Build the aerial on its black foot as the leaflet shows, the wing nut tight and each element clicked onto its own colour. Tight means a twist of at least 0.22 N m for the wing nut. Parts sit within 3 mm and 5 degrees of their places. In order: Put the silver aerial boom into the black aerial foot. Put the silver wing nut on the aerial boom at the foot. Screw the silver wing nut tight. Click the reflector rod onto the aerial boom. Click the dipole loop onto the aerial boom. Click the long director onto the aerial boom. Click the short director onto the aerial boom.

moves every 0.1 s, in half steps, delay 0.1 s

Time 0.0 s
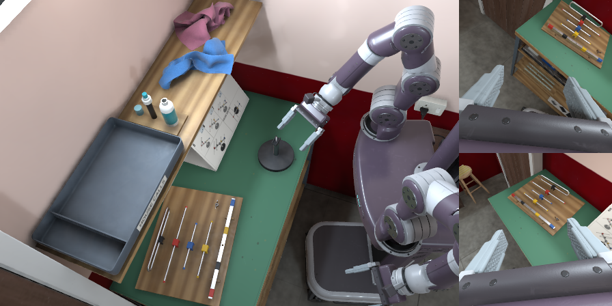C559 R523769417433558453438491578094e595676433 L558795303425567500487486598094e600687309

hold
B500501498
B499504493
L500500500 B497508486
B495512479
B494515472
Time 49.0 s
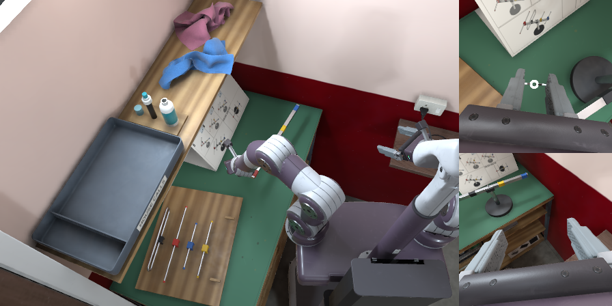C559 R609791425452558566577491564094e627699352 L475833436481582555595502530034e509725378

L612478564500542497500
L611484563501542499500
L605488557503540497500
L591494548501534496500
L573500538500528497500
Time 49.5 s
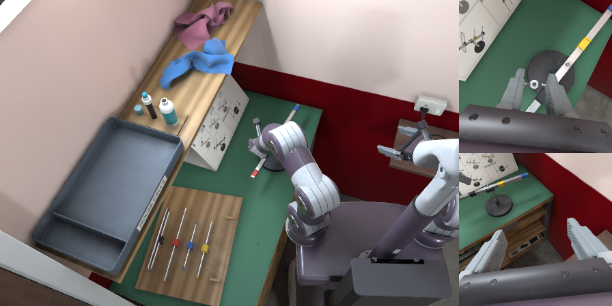C559 R609791425452558566577491564094e627699352 L503828452502582557600501495034e516721386

L553508529501520499500
L539512520501514499500
L524508510500508500500
L508502503500504500500
hold
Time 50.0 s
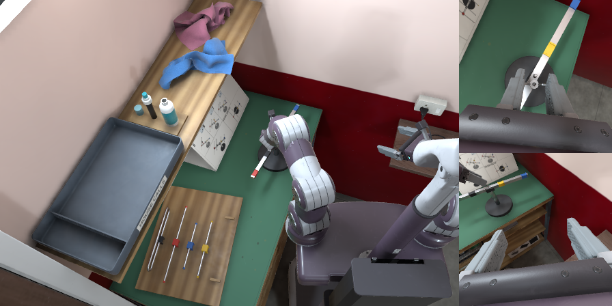C559 R609791425452558566577491564094e627699352 L516830459512582556598500479034e519723392

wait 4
L500498497
hold
hold
hold
L504496510
L505494520499500501500
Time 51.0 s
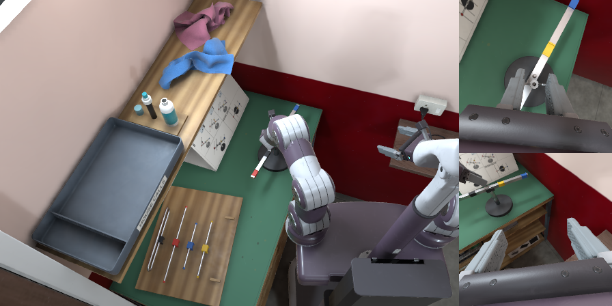C559 R609791425452558566577491564094e627699353 L516830459513582556598500478034e519723392

L507500519
L505506511499500501500
L501506504
hold
hold
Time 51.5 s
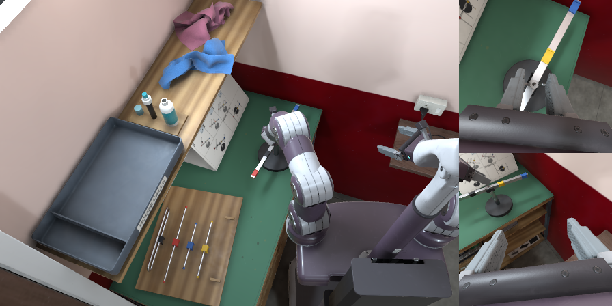C559 R609791425452558566577491564094e627699353 L517830463512583555598501478034e520724395

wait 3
L500500500
L500504500
L500508497
L500510497
L500510497
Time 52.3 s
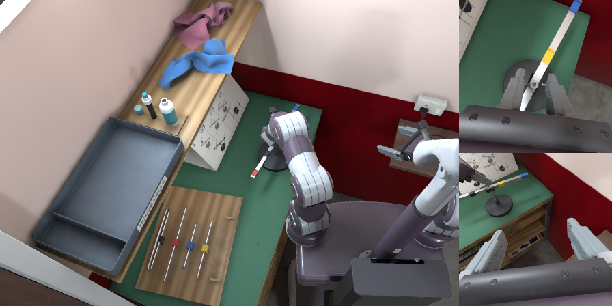C559 R609791425452558566577491564094e627699353 L517831463512583555598501478034e519724396

L501510499
L501508499
L501508499
L500500500500500500500
hold
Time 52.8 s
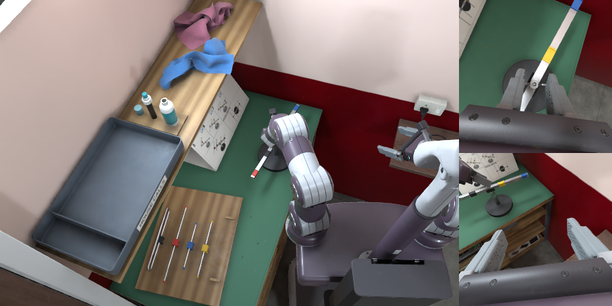C559 R609791425452558566577491564094e627699353 L517833463512582556598501478034e519726396

hold
hold
hold
hold
L500500500500500500512
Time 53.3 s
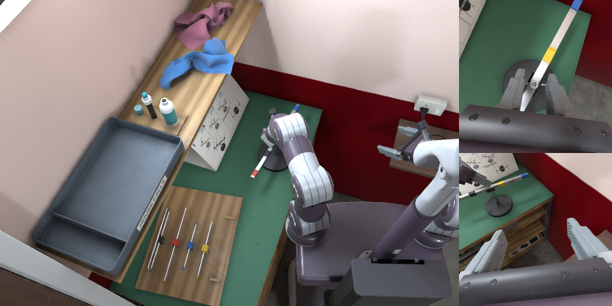C559 R609791425452558566577491564094e627699353 L517833463512582556598500478034e519726396

L501500499
hold
hold
hold
L500488497494508506500
L500476497488522514500
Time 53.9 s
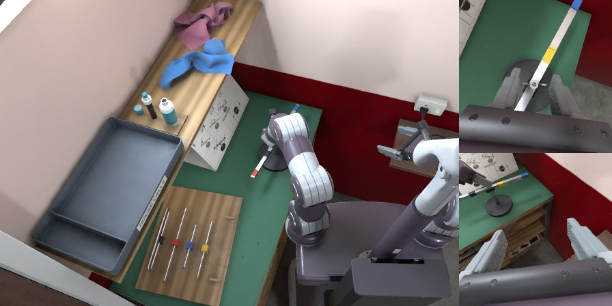C559 R609791425452558566577491564094e627699353 L517833463512582556598500478046e519726396

L500474497483534522500
L503484497478544527500
L503494497476550526500
L501500496476552524500
L500504494477552522500
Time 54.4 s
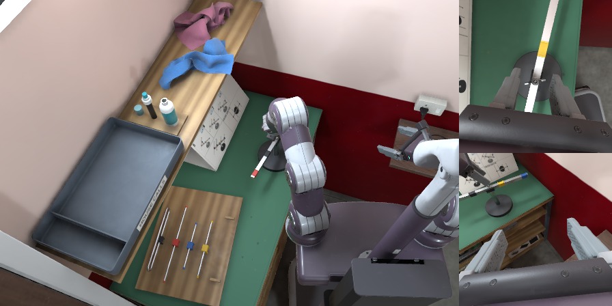C559 R609791425452558566577491564094e627699353 L517828463511592539585512448046e519716404

L499504493477552522500
L497508491473558524500
L496512493471562522500
L496520496473558518500
L499528496476548512500
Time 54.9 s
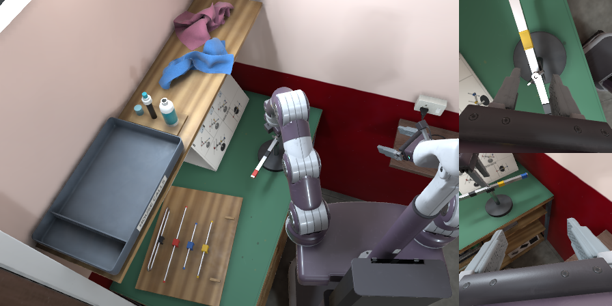C559 R609791425452558566577491564094e627699352 L517831462505599512546509411046e521719411

L499524496484530507500
L499510496493514504500
hold
hold
L501498499501502499468
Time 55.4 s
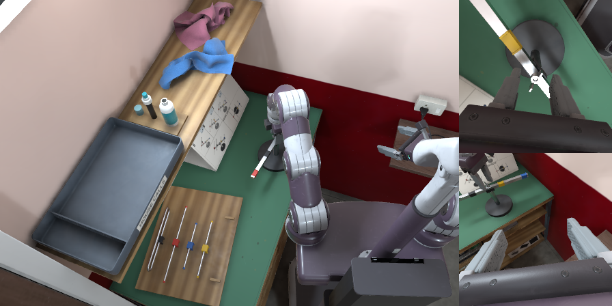C559 R609791425452558566577491564094e627699352 L516835461500600499522499402046e522725416

L504498501501514499500
L507498502500530500500
L506498500500564500500
L503498497500594500500
L500496500501610499500
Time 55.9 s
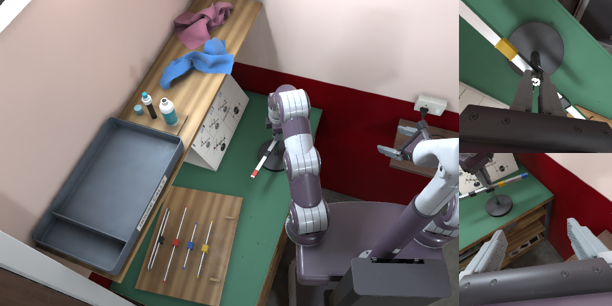C559 R609791425452558566577491564094e627699353 L517835462500600499498499400015e523725417

L499498501501614499500
L499498501501614499500
L500498503501614499500
L500496503501614499500
L503496503503614500500
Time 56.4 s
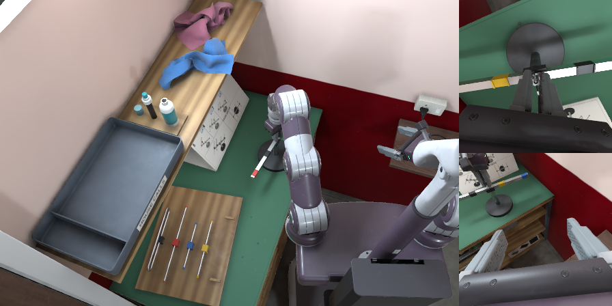C559 R609791425452558566577491564094e627699353 L517835461500600499420499440015e523725416

L503498503503614500500
L504498501500614500500
L504498501500612500500
L506498500501614499500
L504498499501614499500
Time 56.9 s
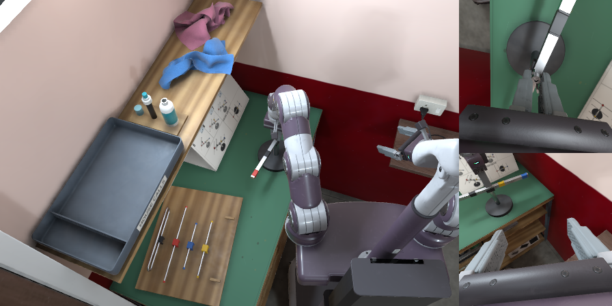C559 R609791425452558566577491564094e627699353 L516835461500600499407500537015e523725416

L503498497500614500500
L503496497500614500500
L503496497500612500500
L500498497500614497500
L500498497500614497497
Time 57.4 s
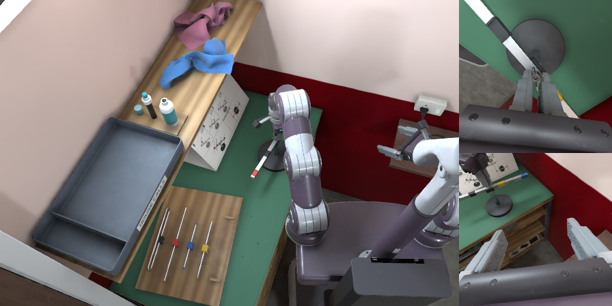C559 R609791425452558566577491564094e627699352 L517835462500600499484501599015e523725416

L499498499501612499509
L501498501503614500500
L501498501503614500500
L501498501501606499500
L503498503501568499500
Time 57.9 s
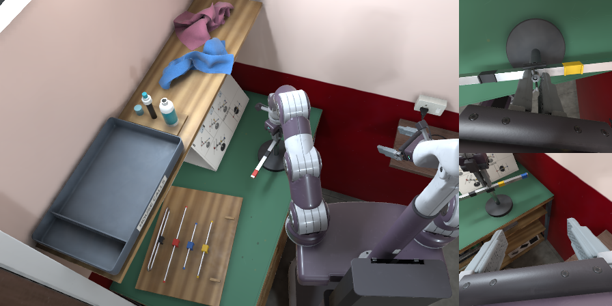C559 R609791425452558566577491564094e627699353 L517835461500600499582501557015e523725416

L503498503
hold
hold
L501498499500500500500
hold
hold
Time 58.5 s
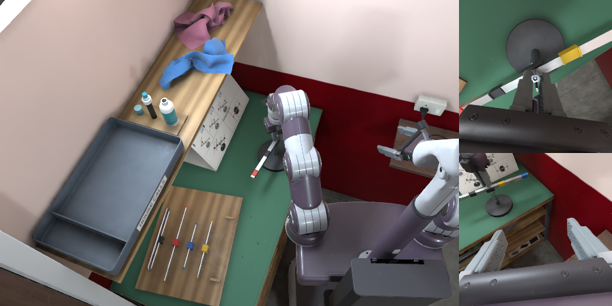C559 R609791425452558566577491564094e627699353 L517835461500600499596500529015e523725416

hold
L501498499500500500500
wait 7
L503498500503476500531
L503498503503448500500
L503498500500416500500
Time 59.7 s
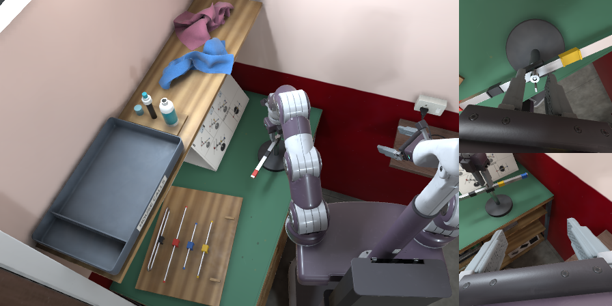C559 R609791425452558566577491564094e627699353 L517835461500600499592500540045e523725416

L501498499500394500500
L500498497500380500500
L500498497500378500500
L501498499500378500500
L501498499499380501500
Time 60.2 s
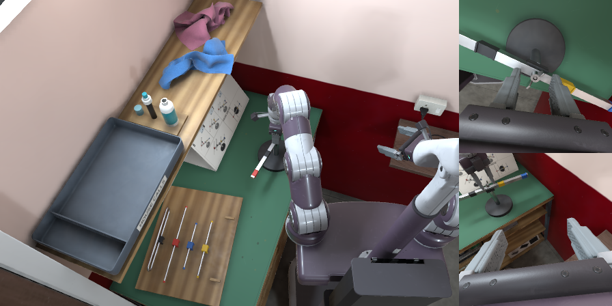C559 R609791425452558566577491564094e627699352 L517835462500600499527501596046e523725416

L500498500499380501500
L500498497499380501500
L500498497500378500500
L500498497501378501500
L500498497500378500500
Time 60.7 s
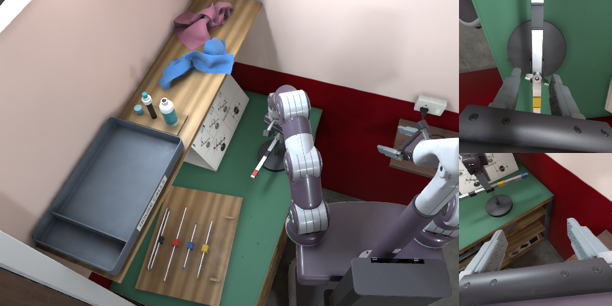C559 R609791425452558566577491564094e627699352 L517835462500600499427501568046e523725416

L501498499500378500500
L500498500500378500500
L500498497500380500500
L500498497500380500500
L500498497500378500500
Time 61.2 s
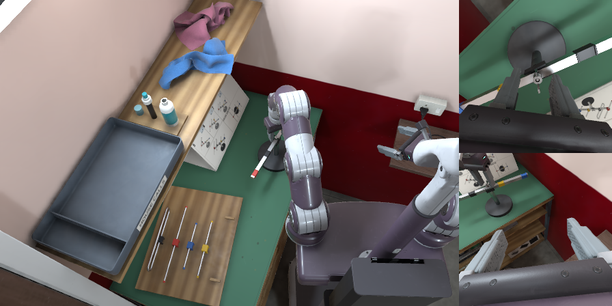C559 R609791425452558566577491564094e627699353 L517835462500600500410500456046e523725416

L501498499500378500500
L500498497500378500500
L500498497500378500500
L500498497500380500500
L501498499500378500500
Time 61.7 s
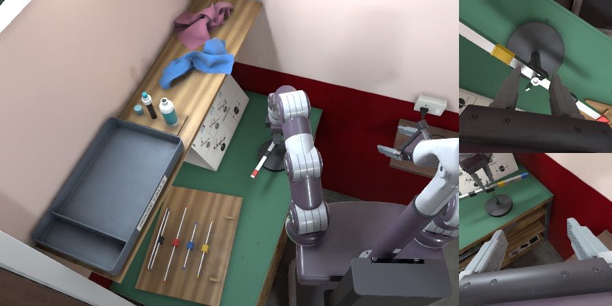C559 R609791425452558566577491564094e627699353 L517835462500600499500499400046e523726416

L501498499499378501500
L501498499499380501500
L500498497501380501500
L500498497501378501500
L500498497500386500500
